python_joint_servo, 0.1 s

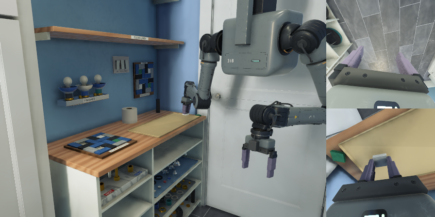R joints -1 9 117 96 14 -97 -51, -154 -663 56, 2 -15 -99, 98 18 -1, 36. L joints -28 16 -16 131 12 -95 9, 267 218 55, 9 5 -99, 2 100 5, 94. Torso joints 535. Base. Camera 1032 674 465, -57 -79 -21, -81 59 0
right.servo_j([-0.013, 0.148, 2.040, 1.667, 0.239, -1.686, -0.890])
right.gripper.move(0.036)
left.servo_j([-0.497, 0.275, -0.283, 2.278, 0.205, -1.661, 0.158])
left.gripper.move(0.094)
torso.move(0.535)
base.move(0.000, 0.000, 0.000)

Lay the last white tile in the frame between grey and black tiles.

right.servo_j([0.016, 0.087, 1.941, 1.756, 0.258, -1.714, -0.828])
right.gripper.move(0.026)
